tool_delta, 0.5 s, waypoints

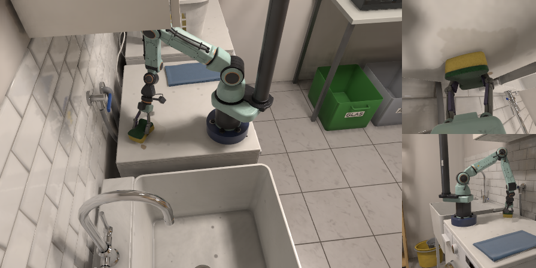R -242 889 795, -25 82 -52, 89 -1 -45, 45. Camera 1215, 0 76 65, 100 0 0

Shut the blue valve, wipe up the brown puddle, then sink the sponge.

R464539527500500500498
